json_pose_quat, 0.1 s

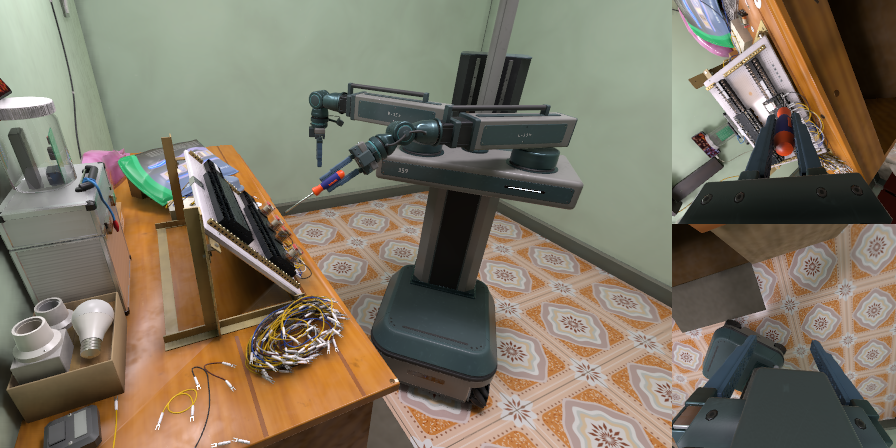R -43 -580 783, 0 0 -100, -91 -42 0, 80. L 428 -366 900, 56 -65 -51, -2 61 -79, 23. Camera 1267 -57 1274, -83 -28 -49, -34 94 4
{"right": {"position": [-0.043, -0.580, 0.783], "rotation": [0.001, -0.842, 0.539, 0.001], "gripper": 0.080}, "left": {"position": [0.428, -0.366, 0.900], "rotation": [0.260, -0.136, 0.859, -0.419], "gripper": 0.023}}

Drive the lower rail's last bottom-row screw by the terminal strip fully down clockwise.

{"left": {"position": [0.433, -0.372, 0.899], "rotation": [0.257, -0.137, 0.861, -0.416], "gripper": 0.000}}
